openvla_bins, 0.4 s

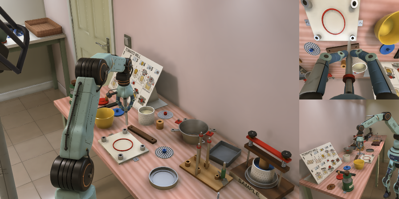R -123 49 1686, 2 86 52, -9 -51 85, 7, tips 0 -12 145, 10 5 146, -10 6 146. Base. Camera 1043, 0 -87 -49

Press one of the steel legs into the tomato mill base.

120 127 136 122 123 128 0 128 128 128 128 128 128 127 128 128 128 128 128
